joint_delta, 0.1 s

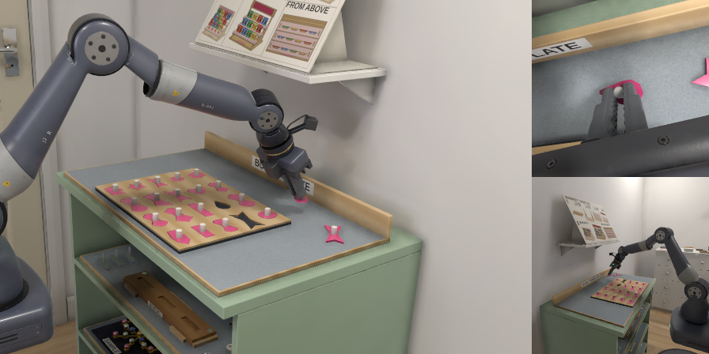R joints 17 43 65 16 45 -30, 688 -143 63, 50 5 -86, 9 -100 0, 10. Torso joints 346. Base. Camera -185 -1150 568, 58 74 -34, 80 -60 5

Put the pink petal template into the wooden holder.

R485429616520459468492 B500500500
